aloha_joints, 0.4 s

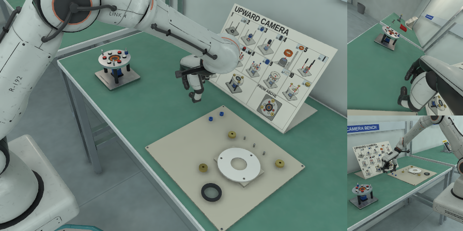R joints 13 37 90 33 68 -130, 684 23 63, 4 9 -100, 38 92 9, 11, tips 24 43 155, 25 90 156, 9 62 105, -14 57 94, -30 55 85. Torso joints 503. Camera 101 -565 720, 48 56 -68, 76 -65 0
[0.220, 0.647, 1.566, 0.583, 1.179, -2.263, 0.08, 0.024, 0.043, 0.155, 0.025, 0.090, 0.156, 0.009, 0.062, 0.105, -0.014, 0.057, 0.094, -0.030, 0.055, 0.085, 0.503]

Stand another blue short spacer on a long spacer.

[0.350, 0.720, 1.508, 0.580, 1.179, -2.286, 0.08, 0.025, 0.043, 0.155, 0.025, 0.089, 0.157, 0.009, 0.062, 0.105, -0.014, 0.057, 0.094, -0.030, 0.055, 0.084, 0.503]
